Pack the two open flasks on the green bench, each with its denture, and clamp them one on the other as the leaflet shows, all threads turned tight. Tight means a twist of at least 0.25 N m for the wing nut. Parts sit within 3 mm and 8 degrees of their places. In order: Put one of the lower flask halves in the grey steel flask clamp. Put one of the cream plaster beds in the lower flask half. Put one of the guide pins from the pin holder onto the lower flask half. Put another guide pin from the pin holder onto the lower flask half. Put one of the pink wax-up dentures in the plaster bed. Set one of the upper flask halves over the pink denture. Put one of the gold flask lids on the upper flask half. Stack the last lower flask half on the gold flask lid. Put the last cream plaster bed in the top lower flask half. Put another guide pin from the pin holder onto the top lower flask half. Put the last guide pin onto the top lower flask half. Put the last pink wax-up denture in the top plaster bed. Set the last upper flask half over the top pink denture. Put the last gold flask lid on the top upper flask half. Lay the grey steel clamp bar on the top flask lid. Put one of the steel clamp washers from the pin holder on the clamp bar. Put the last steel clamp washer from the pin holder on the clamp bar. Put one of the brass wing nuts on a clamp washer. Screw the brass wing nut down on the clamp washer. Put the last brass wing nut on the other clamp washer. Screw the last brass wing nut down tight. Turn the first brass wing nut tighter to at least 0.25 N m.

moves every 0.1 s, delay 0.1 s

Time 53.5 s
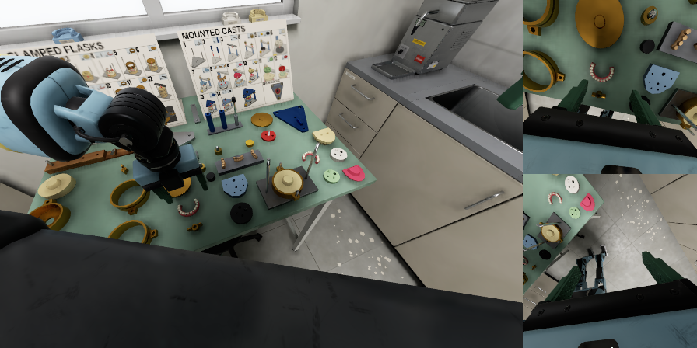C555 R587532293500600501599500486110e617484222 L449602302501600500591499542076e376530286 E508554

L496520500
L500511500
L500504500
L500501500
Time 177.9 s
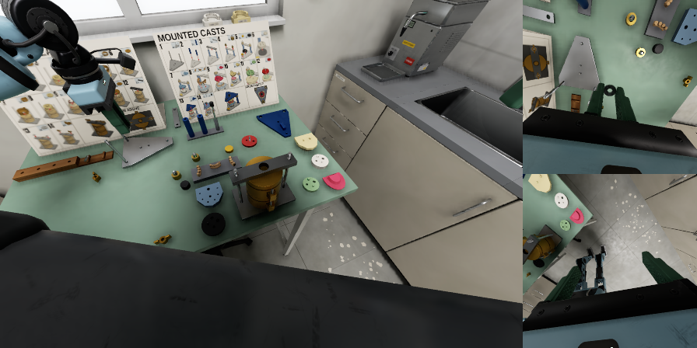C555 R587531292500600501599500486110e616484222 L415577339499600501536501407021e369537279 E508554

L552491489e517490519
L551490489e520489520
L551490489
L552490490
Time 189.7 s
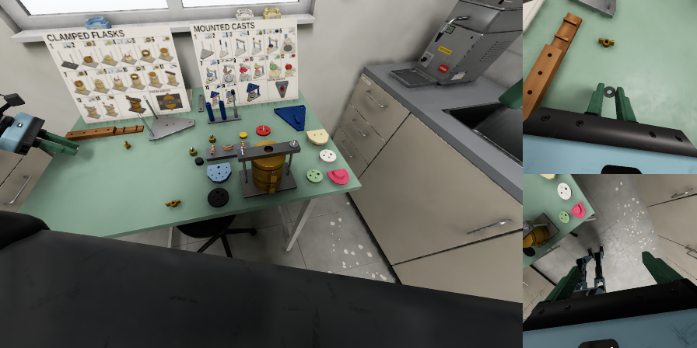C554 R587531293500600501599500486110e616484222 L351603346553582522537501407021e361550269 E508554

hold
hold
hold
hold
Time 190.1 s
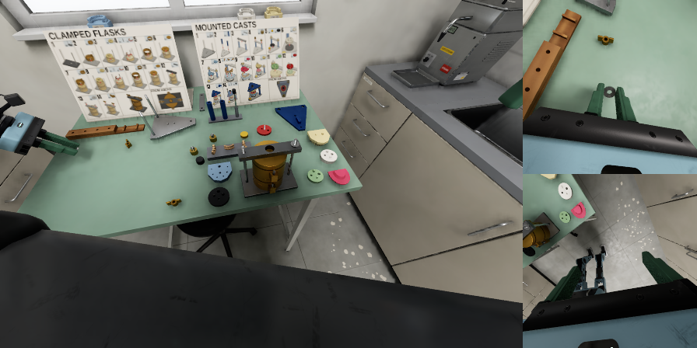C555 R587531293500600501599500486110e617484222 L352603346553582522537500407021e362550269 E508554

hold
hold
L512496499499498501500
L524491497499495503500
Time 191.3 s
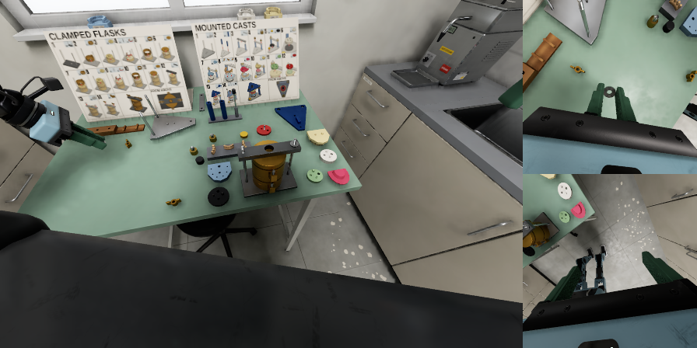C555 R587531293500600501599500486110e616484222 L385592341535590527560501420021e354545251 E508554

L549484493496488504500
L549484493495488504500
L550484492494488504500
L550483492495488504500
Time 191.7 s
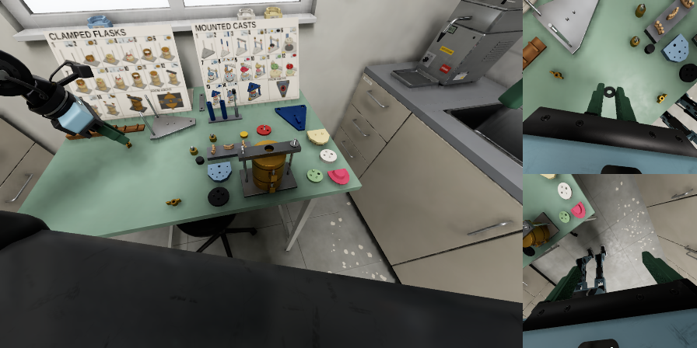C555 R587531293500600501599500486110e616484222 L410584338522594526575500434021e358544261 E508554

L549483492495488503500
L549484491494488503500
L550483492494488503500e528487542
L550483492494488503500e532482541
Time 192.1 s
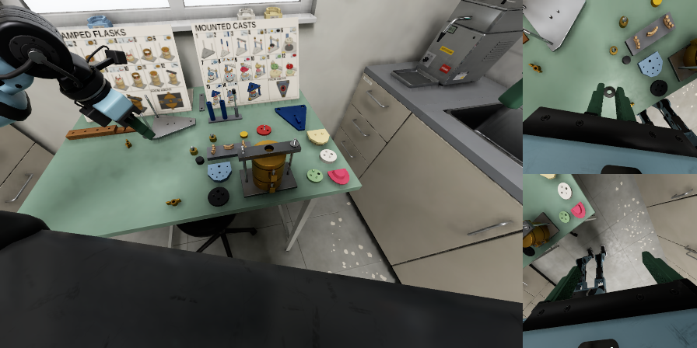C555 R587531293500600501599500486110e616484222 L429577334514596523585500447021e365543273 E508554

L550483491494488503500e535483539
L550484491494489502500e541484538
L550484491494489502500
L550483491493488502500
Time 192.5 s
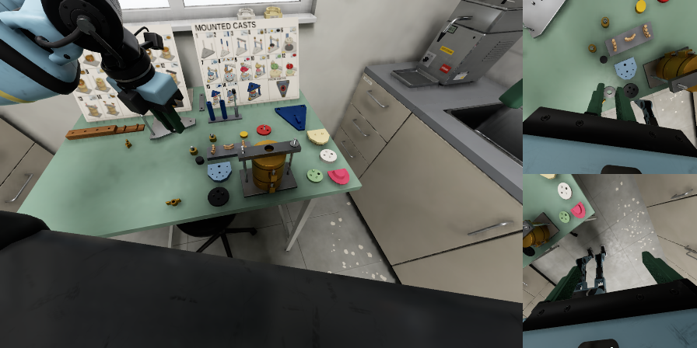C555 R587531293500600501599500486110e616484222 L453569330505599515593501464021e385534294 E508554

L550484491493488501500
L550486491494489501500e545482521
L548493491494490501500e543482516
L542509492495491501500
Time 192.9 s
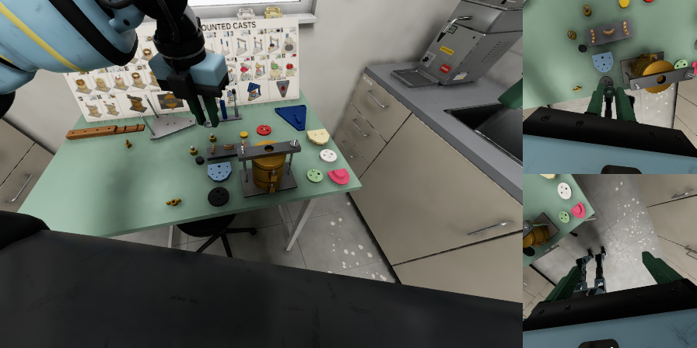C555 R587531293500600501599500486110e616484222 L475562326501600506598500481021e405526304 E508554

L533523494496493500500
L519527497498496499500
L507523499
L501515500
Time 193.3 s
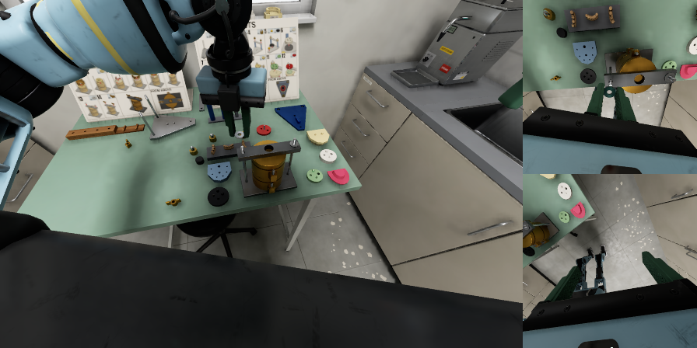C555 R587532293500600501599500486110e616484222 L487571324500600501600500490021e413530308 E508554

L500507500
L500503500
L500502500
hold
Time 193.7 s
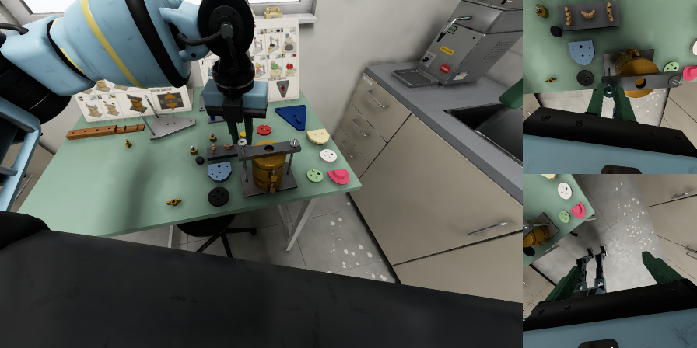C555 R587531293500600501599500486110e616484222 L487574324500600501599500490021e413531308 E508554

hold
hold
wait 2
L499502499500500501500
L499504497
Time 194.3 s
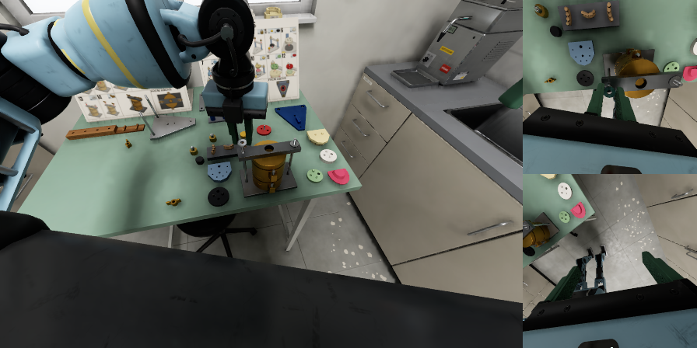C555 R587531293500600501599500486110e616484222 L487575324500600501599500490021e413532308 E508554

L500508497
L500512499
L500514500
L500513500
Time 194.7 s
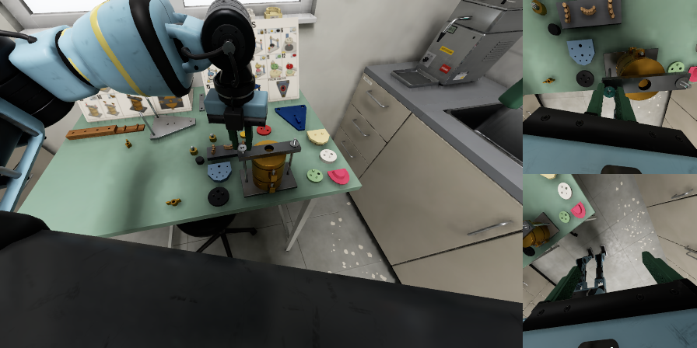C555 R587531293500600501599500486110e616484222 L487580323499600501599501490021e413534308 E508554

L500509500
hold
hold
L500501500500500500510
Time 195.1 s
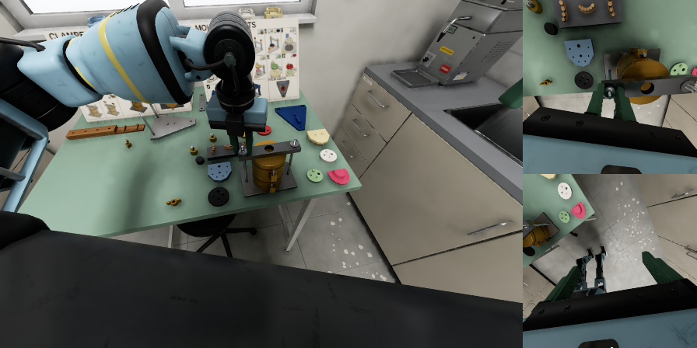C555 R587531293500600501599500486110e616484222 L487582324500600501599501490021e412535308 E508554

L500501500500500500509
hold
hold
L499492500
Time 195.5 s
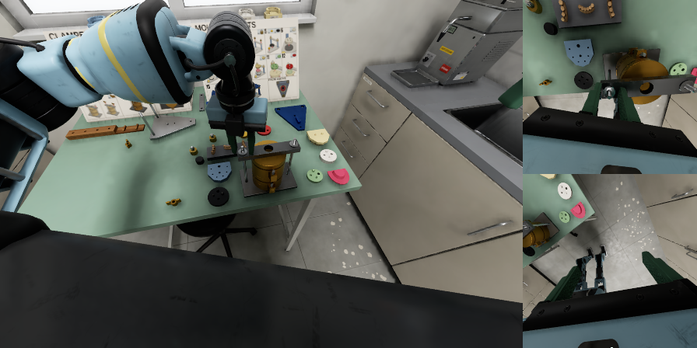C555 R587531293500600501599500486110e616484222 L487582324500600501599500490030e412535308 E508554

L499477500
L493465498500498501522
L481463493500496501500
L469475490500494500500
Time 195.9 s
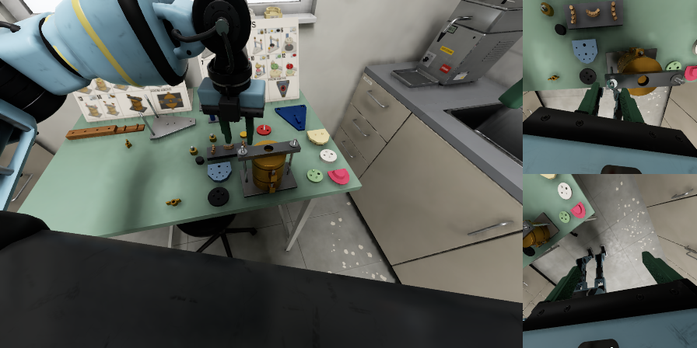C555 R587531293500600501599500486110e616484222 L483569322499600501600501493051e410529306 E508554

L460495487500491500500e461497484
L457514486500490500500e458507482
L458527486500490500500e457515480
L459535486499490500500e459519478
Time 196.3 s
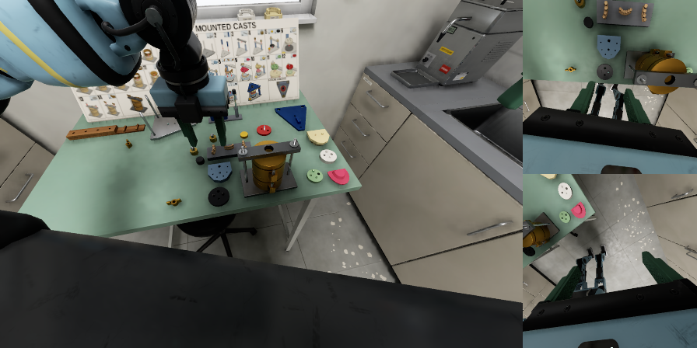C555 R587532293500600501599500486110e617484222 L465573316499600501600501507052e392532299 E508554

L460535486499491500500
L460535486500491500500
L459535486500490501500
L460536487500491501500
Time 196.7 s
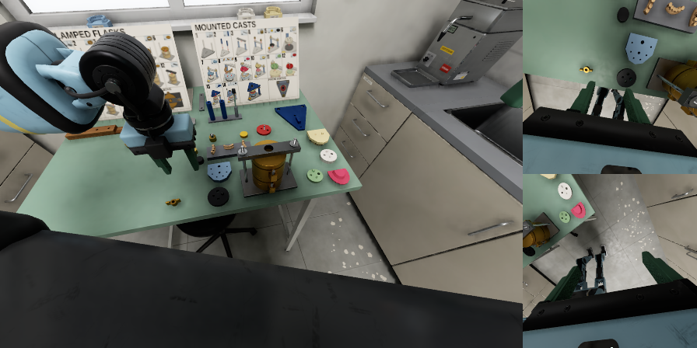C555 R587531292500600501599500486110e616484222 L448588310499600501598501522052e375540286 E508554

L463537488500492500500
L472535490500494500500
L485530494
L495522498
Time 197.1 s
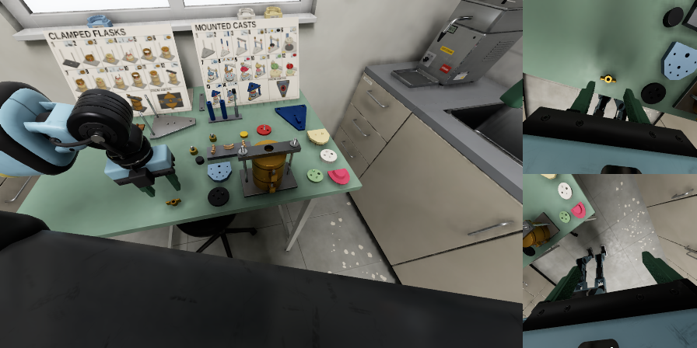C555 R587531292500600501599500486110e617484222 L436603306499600501595501530052e366546275 E508554

L499512500
L500505501
hold
hold
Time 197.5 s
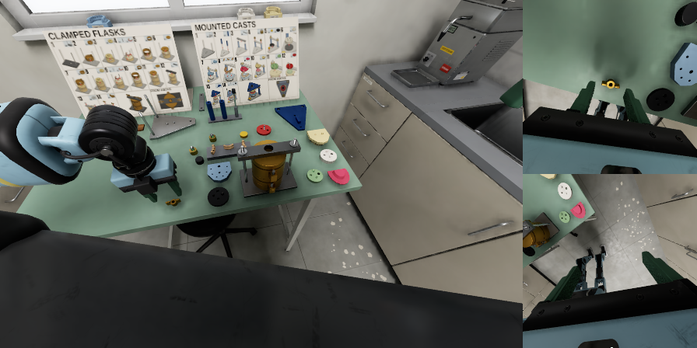C555 R587531292500600501599500486110e616484222 L435607306499600501595501530052e366547275 E508554

hold
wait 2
L502509499499499500500e501499502
L503517498
L502519498
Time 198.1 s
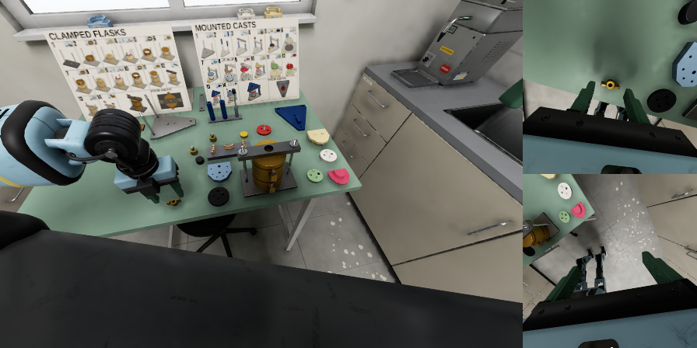C555 R587532293500600501599500486110e616484222 L436611306499600500595501531052e366548276 E508554

L501517499
L500512500
L500507500500500499500
hold
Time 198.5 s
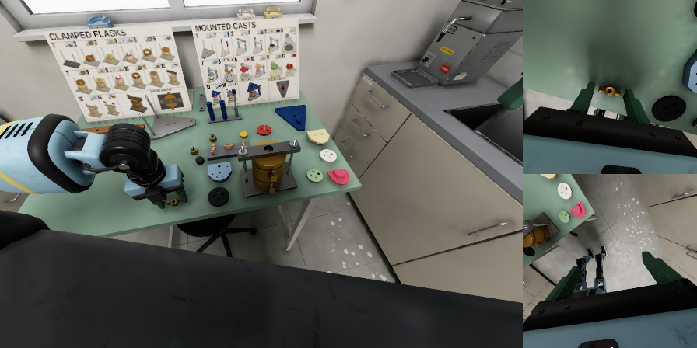C555 R587532293500600501599500486110e616484222 L436616305499600500595501531052e367550276 E508554

hold
L500500500500500500476
hold
hold
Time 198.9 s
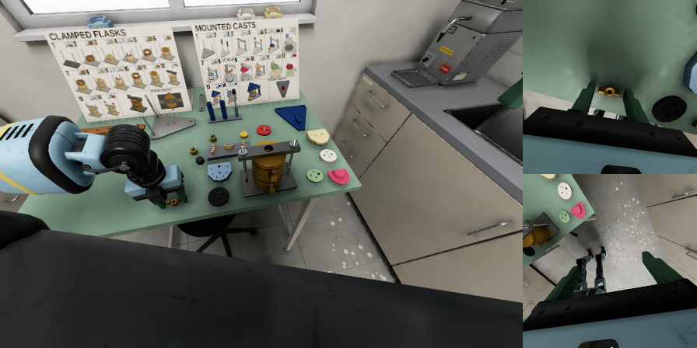C555 R587532293500600501599500486110e616484222 L436617305500600500595500531037e366550276 E508554

hold
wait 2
L502485500
L506470501
L514462504500504500500
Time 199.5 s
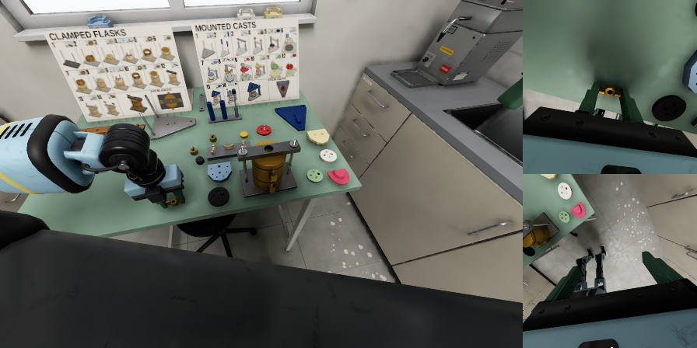C555 R587532293500600501599500486110e616484222 L437614305500600500595500531037e366550276 E508554

L523461507500509500500
L531462510500514500500e524483529
L537465511500517500500e531481533
L539466512500517500500
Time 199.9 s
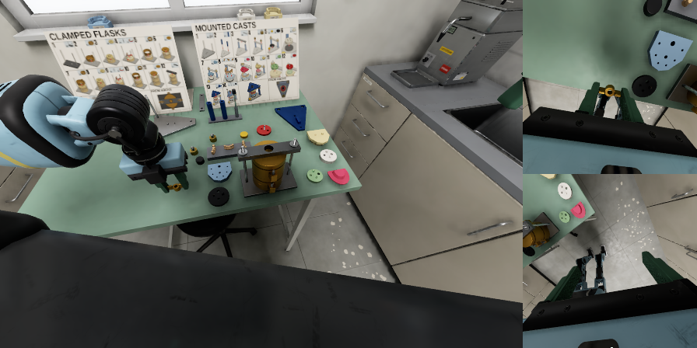C555 R587531293500600501599500486110e616484222 L448595309500600500599500515037e376541288 E508554

L539466511500517500500
L539466511500517500500
L539467511500517500500
L538470511500517500500
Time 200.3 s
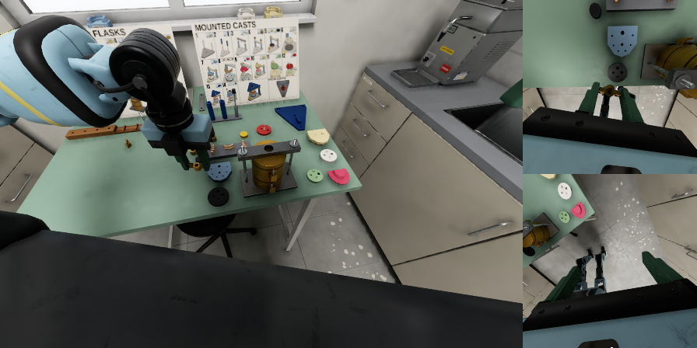C555 R587531292500600501599500486110e616484222 L465580313499600500599501489037e393534300 E508554

L538474512500517500500
L540479512500518500500
L540483511500518500500
L541484512500518499500
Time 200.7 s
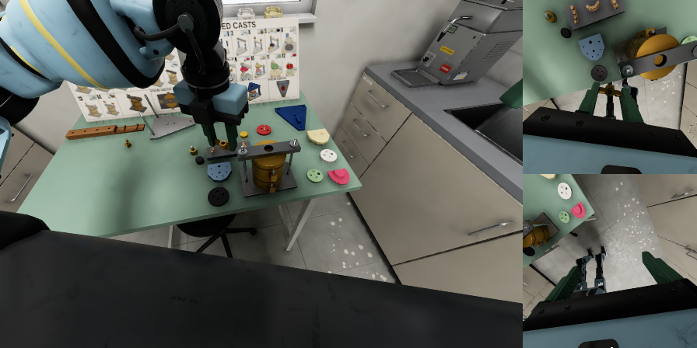C555 R587531292500600501599500486110e616484222 L480570318499600500594501466037e406530305 E508554

L541484512500518499500e540488507
L541485512501518500500e541486504
L540485512501518500500e541480500
L539489511500517499500e539486499
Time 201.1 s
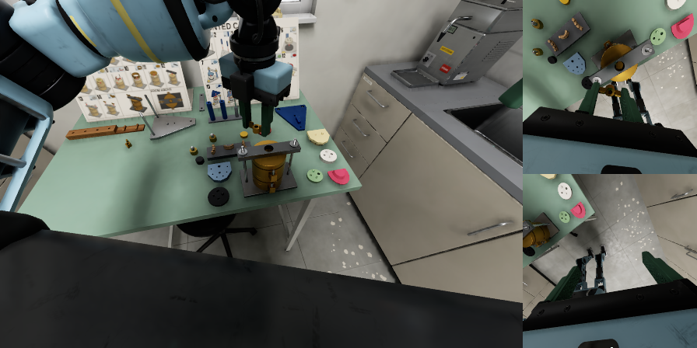C555 R587532293500600501599500486110e616484222 L500563324499600500579501439037e430523309 E508554

L537495511500516499500e539494499
L535509510501515500500
L530522509501512500500
L518527506500507499500
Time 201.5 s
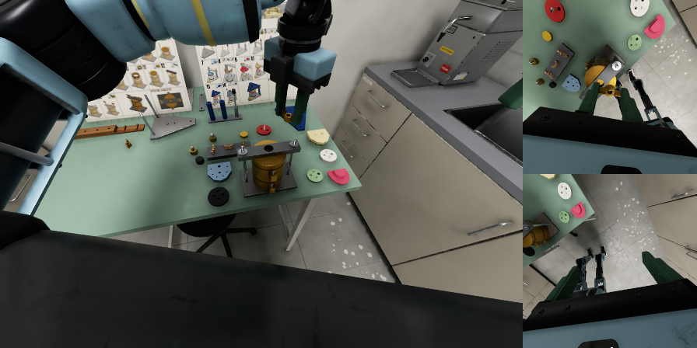C555 R587531293500600501599500486110e616484222 L514561328499600500564501423037e442522308 E508554

L507525503
L501517501
L500508500
L500503499
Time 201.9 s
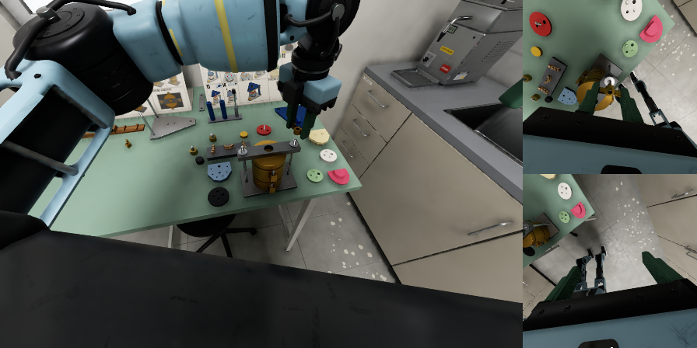C555 R587531293500600501599500486110e616484222 L519572330500600500559500419037e446528309 E508554

L500502499
hold
hold
hold
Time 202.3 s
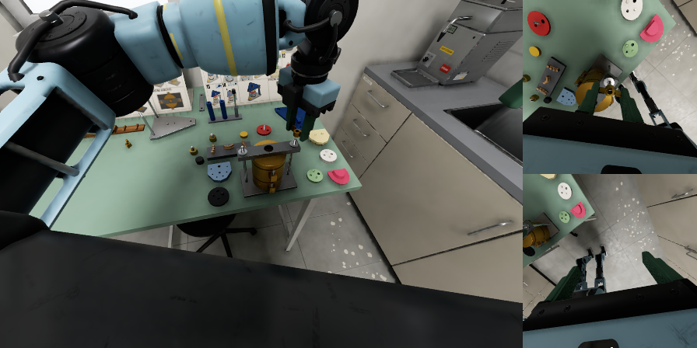C555 R587531293500600501599500486110e616484222 L519572330500600500559500419037e446528309 E508554

L500500500
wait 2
L499502500501500500500
L499504500
L499507500501500500500
L500510500
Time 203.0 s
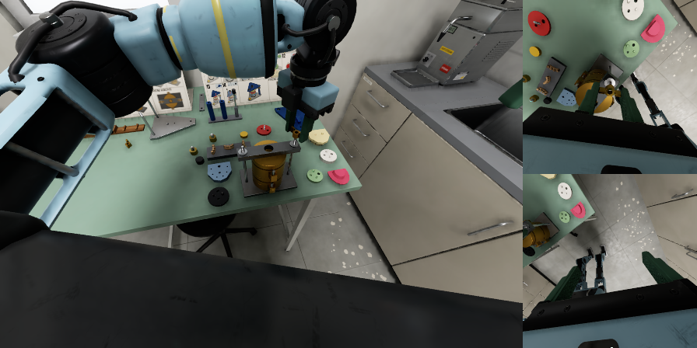C555 R587531293500600501599500486110e616484222 L519574330500600501559501419037e445529310 E508554

L500512500
L500512500500504500500
L500507501500523500500
L500502500500543501500
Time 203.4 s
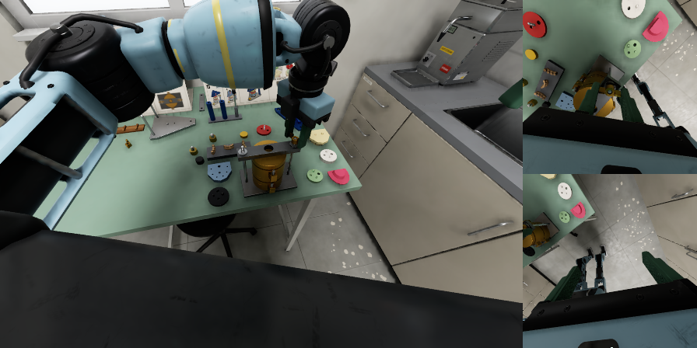C555 R587531293500600501599500486110e616484222 L519579330500600501547501412037e445531310 E508554

L500501500500552501500
L500501500500550501500
L500501500500532501500
hold
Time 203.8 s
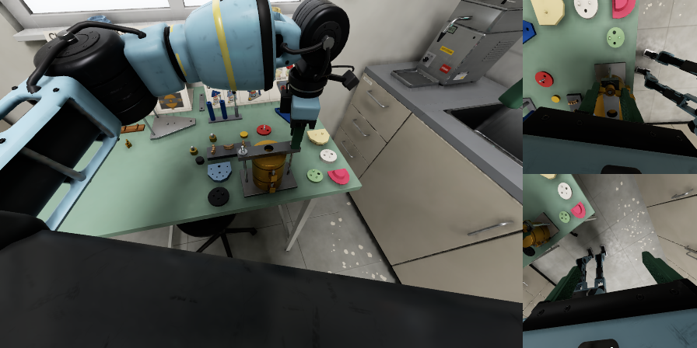C555 R587531293500600501599500486110e616484222 L519579330500600501483501401037e445533310 E508554

hold
L500501500500500500500
L500501500500500500510
L500501500500500500508
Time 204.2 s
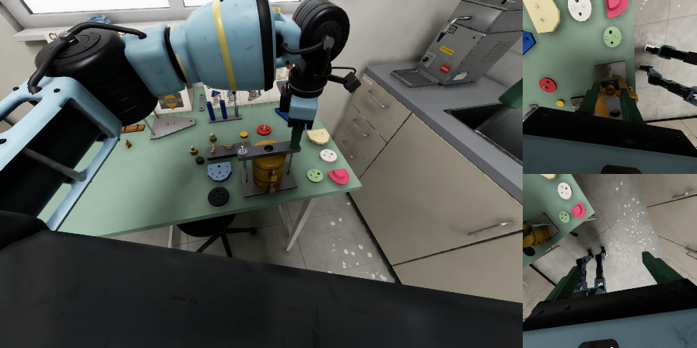C555 R587531293500600501599500486110e616484222 L519579330500600501481501402045e445533310 E508554

hold
hold
L501499500
L508495499
L514492499
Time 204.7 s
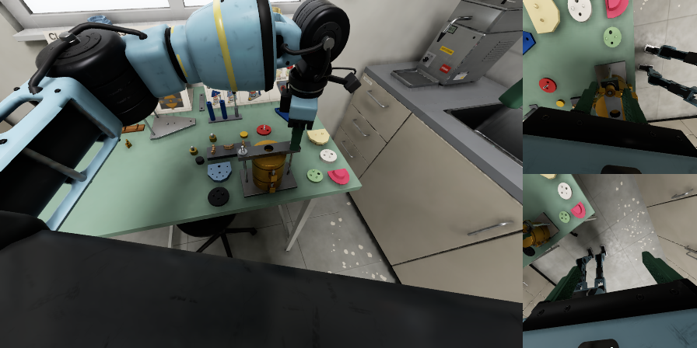C555 R587531293500600501599500486110e617484222 L521578330500600501482501402045e447532310 E508554

L513494504
L506498510
L491500508500495500500
L478500503501490500500
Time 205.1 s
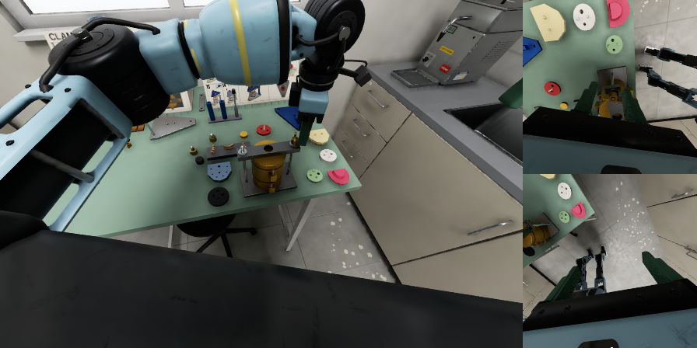C555 R587531293500600501599500486110e616484222 L522576332500600501484501401045e449532309 E508554

L473500506501489500500
L476499512500489500500
L487500516500488500500
L499501518500488500500
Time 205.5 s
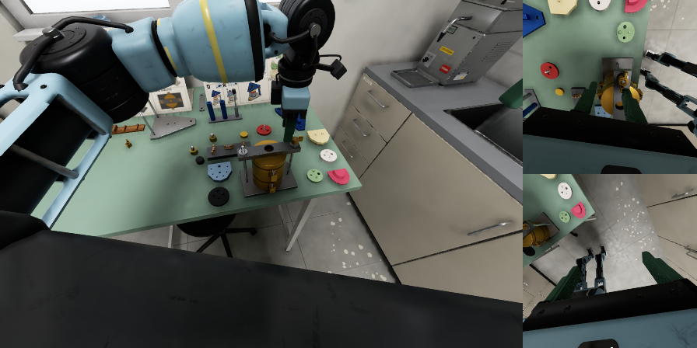C555 R587531293500600501599500486110e617484222 L514576336500600502502502400046e442532311 E508554

L510501516500488501500
L518501511500488500500
L522500502500489500500
L521500493500489500500
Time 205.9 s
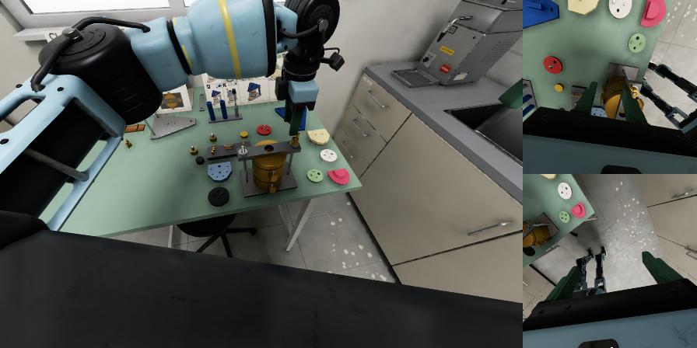C555 R587531293500600501599500486110e617484222 L520577341499600501519501402045e451532309 E508554

L512500485501488500500
L500500480501488499500
L488500480500488499500
L479500483499489500500
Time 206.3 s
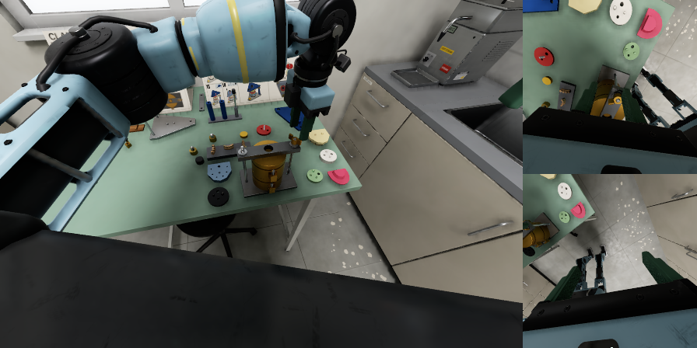C555 R587531293500600501599500486110e616484222 L521577335500600502534502406044e450531309 E508554

L474500490499489500500
L474500499500489500500
L481500509500488500500
L491500516499488500500
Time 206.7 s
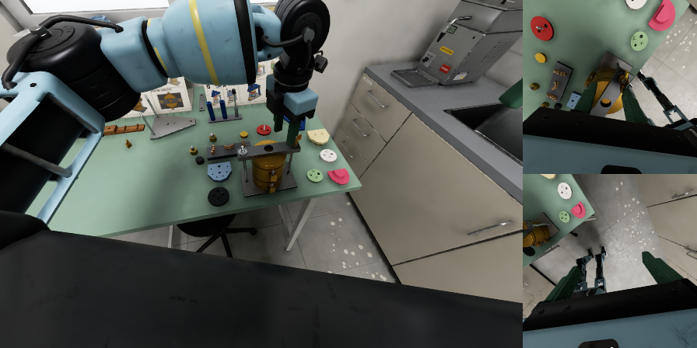C555 R587531293500600501599500486110e617484222 L511577333500600502552502415046e438531311 E508554

L503500520500488501500
L512500519500489501500
L519500511500489500500
L521501502500488499500
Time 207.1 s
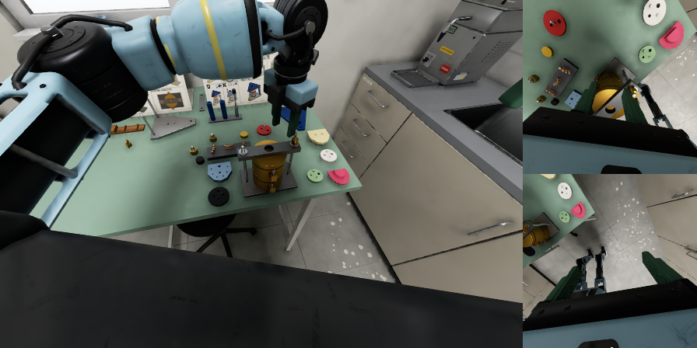C555 R587531293500600501599500486110e616484222 L515577340499600501566501425045e445531310 E508554

L516501491501488500500
L508500482501489500500e501494499
L499500476500489499500
L489500474500488500500
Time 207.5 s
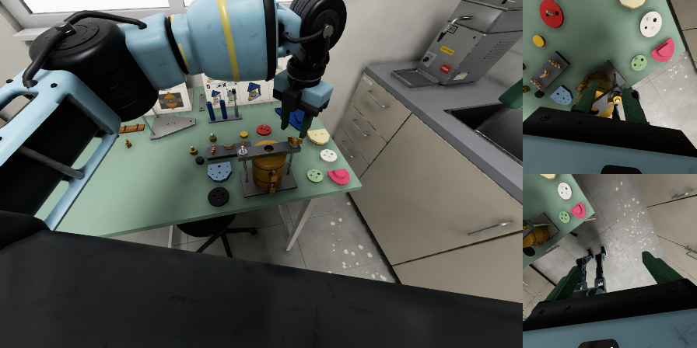C555 R587531293500600501599500486110e616484222 L518577334500600502579502438044e445530310 E508554

L481500479500488500500
L477500488500489500500
L480500501499489500500
L485500512499489500500
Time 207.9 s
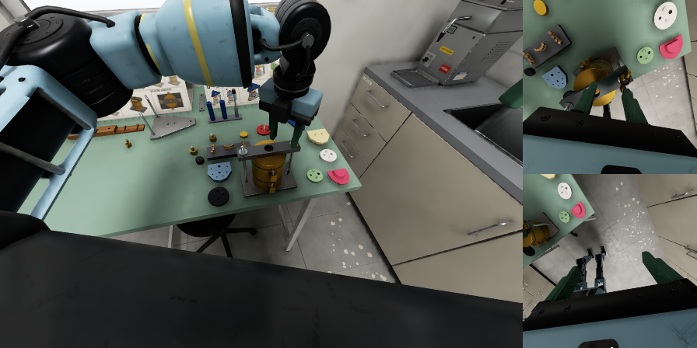C555 R587531293500600501599500486110e616484222 L510577328500600502588501453046e436529311 E508554

L494500520500488500500
L502500523500488500500
L511501518500488500500
L517501511500488500500
